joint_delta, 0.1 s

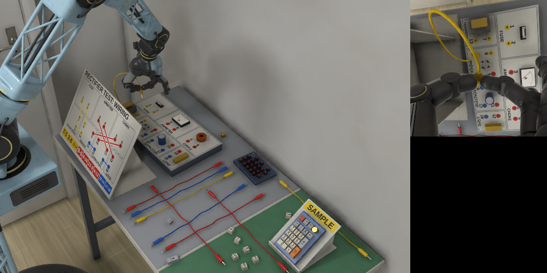R joints 20 34 33 113 0 37 22, 638 150 222, -5 30 -95, 97 -21 -12, 3, tips 0 -14 158, 30 95 177, 0 12 161, -30 95 176. Torso joints 580. Base. Camera -204 -1207 1358, 49 58 -65, 76 -64 1

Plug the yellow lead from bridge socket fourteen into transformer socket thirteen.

R574542581520538458390497t500519486i500500500m500471479r500500500 B500500500
